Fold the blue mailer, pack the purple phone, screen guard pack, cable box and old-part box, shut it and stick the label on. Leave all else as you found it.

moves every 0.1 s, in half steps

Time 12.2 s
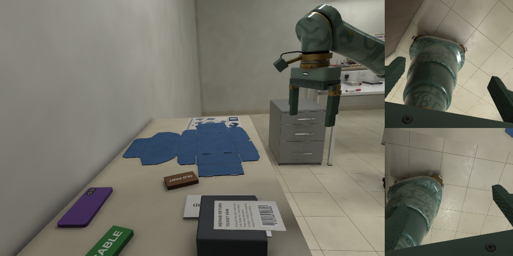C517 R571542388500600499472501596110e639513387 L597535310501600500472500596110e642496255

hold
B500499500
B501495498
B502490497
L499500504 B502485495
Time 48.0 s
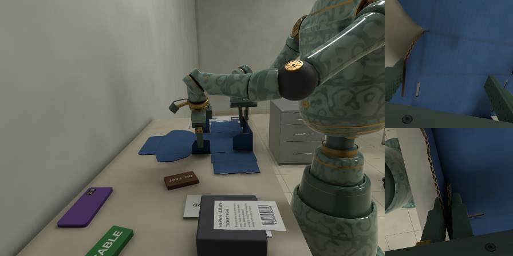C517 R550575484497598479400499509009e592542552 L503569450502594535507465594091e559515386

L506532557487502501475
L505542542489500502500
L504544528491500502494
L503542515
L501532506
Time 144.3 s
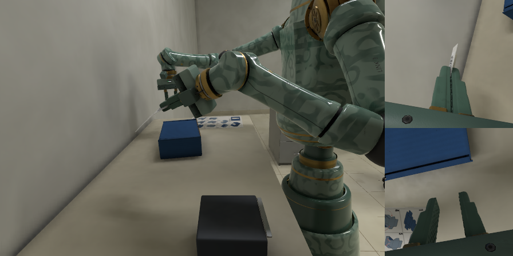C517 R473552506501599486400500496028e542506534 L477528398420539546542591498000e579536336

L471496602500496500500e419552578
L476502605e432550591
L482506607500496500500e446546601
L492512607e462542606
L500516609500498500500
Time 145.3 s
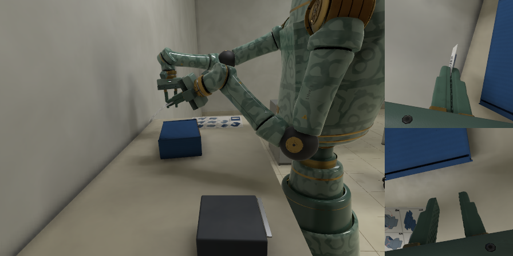C517 R473552506501599486400500496028e542506534 L478537454417539541543590501000e564555385

L541540589500498500500
L546542586500498500500
L545538580
L530524550e531502536
Le517500516
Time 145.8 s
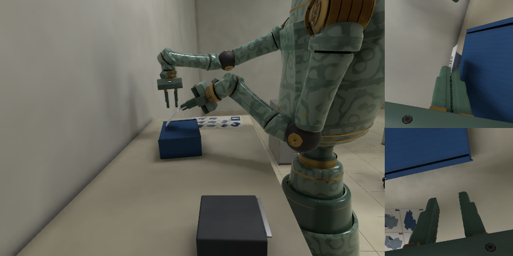C517 R473552507501599486400500496028e542506534 L487546472417539540542591501000e573557399

L502500500
hold
L502502500500498500500
L504514501
R502500492 L506528501
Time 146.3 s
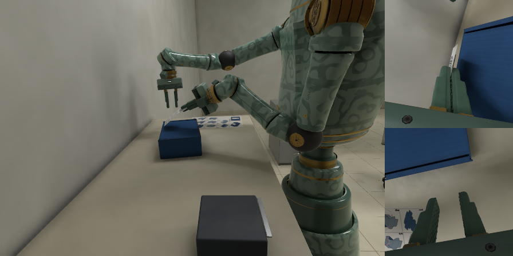C517 R473552506501599486400500496028e542506534 L487548472416539539543590501000e575557400

R504502456504500501500 L510536502
R505504415510500500500 L516538502
R507506395513500499500 L518540500
R508506391513500499500 L516540500
R508510393511500498500 L514542501
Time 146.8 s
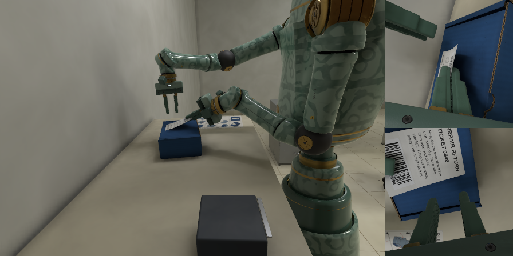C517 R475554483501600495400501496028e538506521 L491559473416539539543590501000e579558396

R510516402511498498500 L512538501
R511536433 L508524500
R512552466504500501500
R509550490
R504536499 L502500500
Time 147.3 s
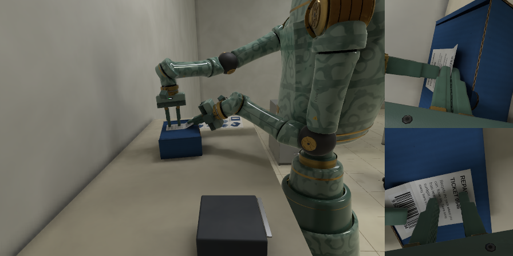C517 R477564471502600500400502496028e538508508 L492563473416539539542591501000e581558395

R502518500
R502510500
R502510500
hold
hold
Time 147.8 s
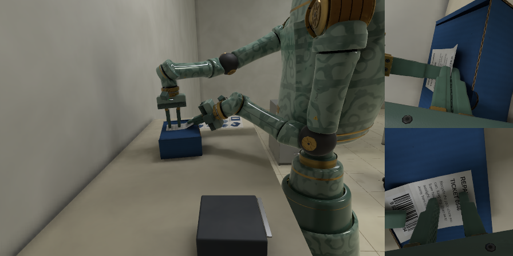C517 R477565471501600500400501496027e538509508 L492563473416538539542591502000e581558395

R502508500499500504500 L502496500
R502508500500500510500 L502492500500500500510
R502506500499500512500 L502488500500500500508
R502506500499500512500 L509490498500500500504
R500506500498500508500 L520484492
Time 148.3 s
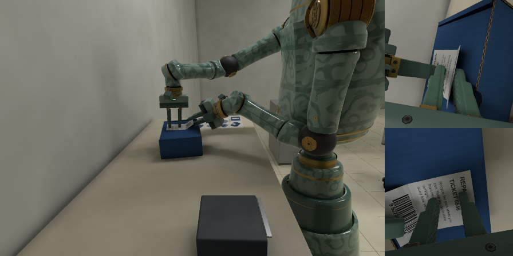C517 R477565470492600500400492496028e540512513 L493562472416538539542591502013e581558395

L531482482
L533478464
R504502501 L529476443
R524488503500500492500 L525474424e523498434
R544476504501500486500 L521472408e519492416
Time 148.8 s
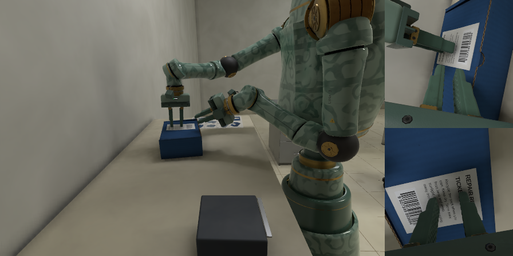C517 R480564471496600500400496496028e540512514 L502555458416538539543590502013e588558385

R547484502501500486500 L514476401e515484407
R536504502500500490500 L505484397500498500518
R520520501 L497490395
R510520502 L495490403500500502537
R504512501 L499492440
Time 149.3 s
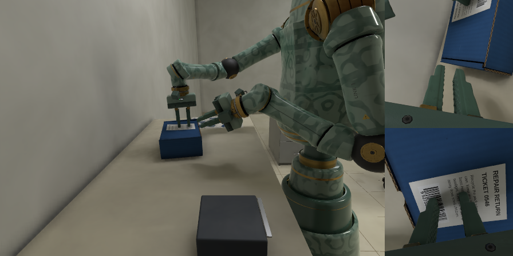C517 R487565471501600500400501495028e541514518 L502552434416538539542591502013e592551358

L501496480
hold
hold
hold
R502504502500500500500 L500500500
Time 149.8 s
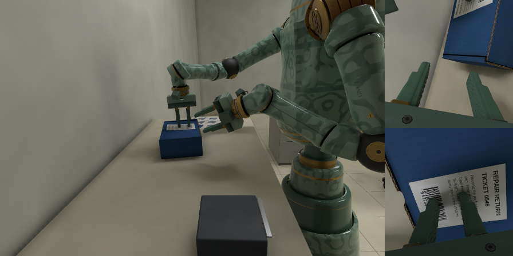C517 R487565471501600500400501495028e541514518 L503551431416538539542591502050e592550356

R502504502500500510500
R502504502500500518500
R502504502499500514500
hold
hold
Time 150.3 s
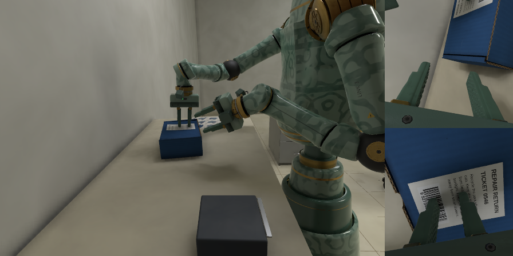C517 R487565471491600499401491495027e543517522 L503551431416538539542591502050e592550356

R503468507500500490500
R504434517502500484500
R505428540501500486500
R512446566500500492506
R514460581
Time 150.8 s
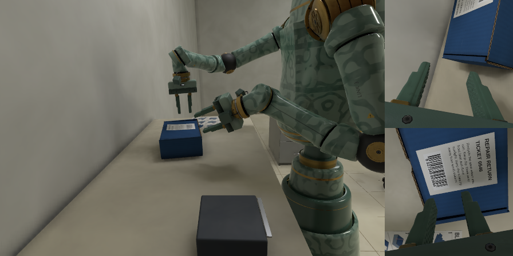C517 R489552481500600500400500496034e541509528 L502552431416538539542591502050e592550356

R513468587500500500506
R513472589e524492567
R515472589500500500505
R515472587
R514474583500500500505
